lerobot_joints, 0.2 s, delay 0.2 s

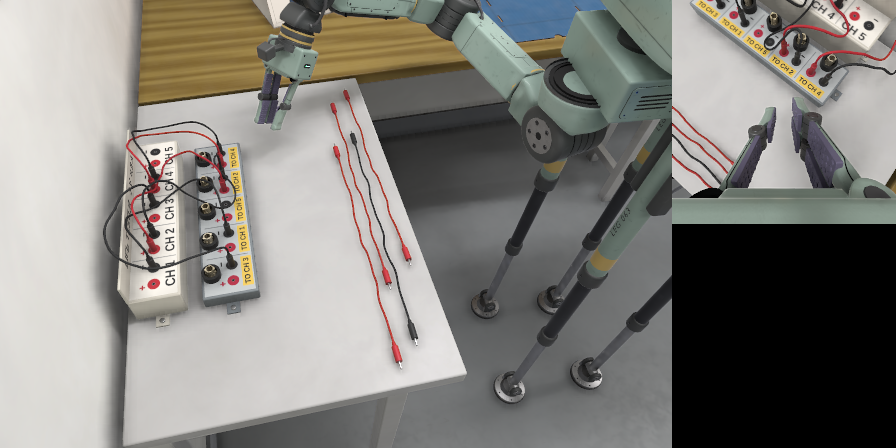R joints 74 96 -67 99 -72 80 -15, 762 -119 112, 39 37 -85, 69 -73 0, 20. Torso joints 571. Base. Camera 728 667 772, -7 -61 -79, -99 12 0
{"j1.pos": 73.8, "j2.pos": 95.8, "j3.pos": -67.1, "j4.pos": 98.6, "j5.pos": -71.9, "j6.pos": 80.5, "j7.pos": -14.8, "grip.pos": 17, "t1.pos": 570.7, "forward.pos": 0.0, "left.pos": 0.0, "turn_left.pos": 0.0}

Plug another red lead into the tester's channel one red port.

{"j1.pos": 72.8, "j2.pos": 98.8, "j3.pos": -67.1, "j4.pos": 99.3, "j5.pos": -66.4, "j6.pos": 94.2, "j7.pos": -30.6, "grip.pos": 17, "t1.pos": 570.7, "forward.pos": -0.1, "left.pos": 0.1, "turn_left.pos": 0.0}
